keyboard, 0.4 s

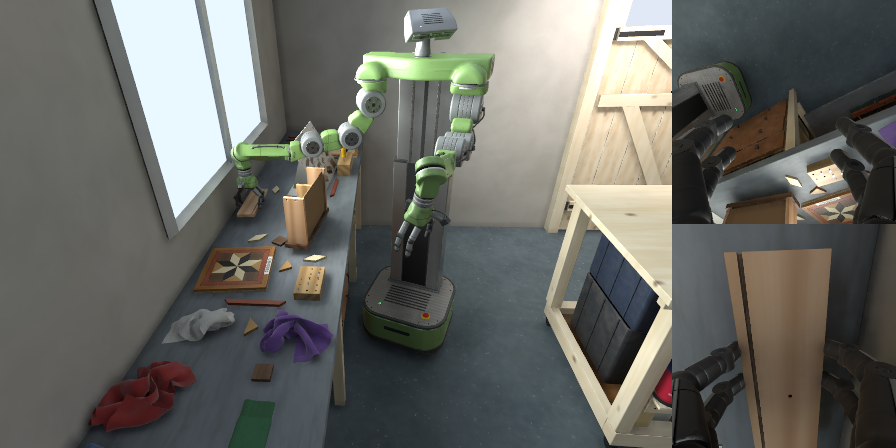R -436 847 1628, 0 100 -1, -100 0 8, 73, tips 18 -46 146, 18 43 146, -18 43 146, -18 -46 146. L 209 686 1030, -11 98 16, -63 5 -77, 102, tips 19 59 147, 18 -59 147, -18 -59 147, -18 59 147. Base. Camera 1729, -2 51 86, 100 5 0

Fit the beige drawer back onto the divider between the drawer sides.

R> d43 r67 s62 k11 e9 l6 x15 L> a63 r38 w60 i18 q18 j6
